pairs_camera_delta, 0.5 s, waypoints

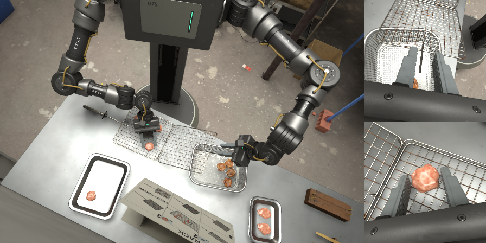R -150 102 1171, 7 92 38, -97 14 -18, 44. L 159 111 1020, -69 5 72, 38 -82 43, 23. Base. Camera 1137, 11 -42 -90

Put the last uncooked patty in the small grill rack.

R: position x=+4 y=-15 z=-39 rotation rx=-0.1 ry=+0.0 rz=+0.2 | L: position x=+0 y=+1 z=+1 rotation rx=+0.0 ry=-0.3 rz=+0.0 | base forward=+0 left=+0 turn_left=+0.0
